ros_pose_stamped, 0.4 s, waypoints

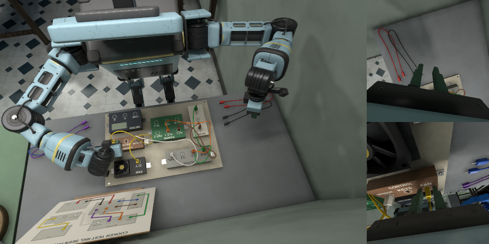R 394 -190 60, -62 0 -78, 0 -100 0, 25. L 410 432 216, 13 23 -96, 87 -49 -1, 25. Base. Camera 718 82 932, -40 7 -91, 16 99 0
right_pose: {position: {x: 0.3942, y: -0.1902, z: 0.0599}, orientation: {x: 0.944, y: 0.003, z: -0.330, w: 0.000}}
right_gripper: {position: 0.0249}
left_pose: {position: {x: 0.4099, y: 0.4323, z: 0.2165}, orientation: {x: -0.857, y: -0.498, z: -0.114, w: 0.071}}
left_gripper: {position: 0.0249}
base: {forward: 0.0000, left: 0.0000, turn_left: 0.000}

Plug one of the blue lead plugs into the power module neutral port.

right_pose: {position: {x: 0.4041, y: -0.1899, z: 0.0733}, orientation: {x: 0.944, y: 0.003, z: -0.330, w: 0.000}}
left_pose: {position: {x: 0.4098, y: 0.4323, z: 0.2163}, orientation: {x: -0.857, y: -0.498, z: -0.114, w: 0.071}}
base: {forward: 0.0001, left: -0.0001, turn_left: 0.000}
